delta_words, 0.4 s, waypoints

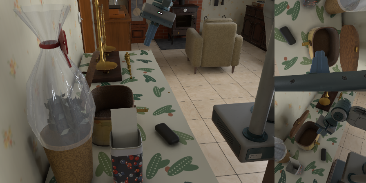R 31 237 836, -37 92 -13, -92 -38 -8, 0. Camera 1561, -1 46 89, 100 2 0

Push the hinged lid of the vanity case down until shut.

R left 159 down 9 away 36 tipnear 3 tipleft 17 open 1
